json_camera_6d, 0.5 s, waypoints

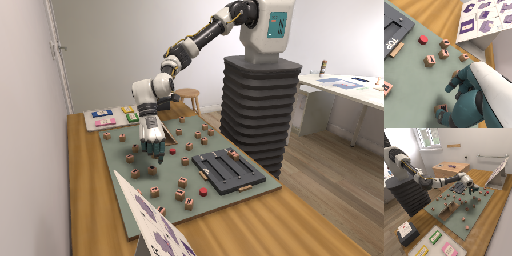R -113 95 835, -1 90 44, 33 42 -85, 20, tips 15 22 124, 15 72 125, 6 43 74, -10 40 66, -21 39 59. Base. Camera 534, 2 -90 -44
{"arm": {"position": [-0.113, 0.095, 0.835], "rotation": [0.945, -0.132, 0.298, 0.326, 0.423, -0.846], "gripper": 0.020, "thumb": [0.015, 0.022, 0.124], "index": [0.015, 0.072, 0.125], "middle": [0.006, 0.043, 0.074], "ring": [-0.010, 0.040, 0.066], "little": [-0.021, 0.039, 0.059]}, "base": [0.000, 0.000, 0.000]}

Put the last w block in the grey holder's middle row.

{"arm": {"position": [-0.134, 0.100, 0.830], "rotation": [0.896, -0.182, 0.405, 0.444, 0.398, -0.803], "gripper": 0.020, "thumb": [0.015, 0.023, 0.124], "index": [0.015, 0.071, 0.125], "middle": [0.006, 0.043, 0.074], "ring": [-0.010, 0.040, 0.066], "little": [-0.021, 0.039, 0.059]}, "base": [0.000, 0.000, 0.000]}
